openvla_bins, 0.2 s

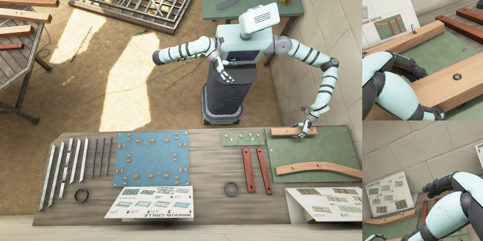R 266 -241 1005, 93 32 20, -24 91 -33, 81, tips 13 -10 103, 18 89 104, 3 90 105. L 700 72 1244, -48 33 82, -3 -93 36, 39, tips 13 -10 104, 20 -62 105, 6 -62 105. Base. Camera 2136, -5 -36 -93

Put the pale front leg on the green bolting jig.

128 128 128 128 128 128 255 128 128 128 128 128 128 128 128 128 129 132 137 128 128 128 77 128 128 128 128 128 128 128 128 128 128 128 128
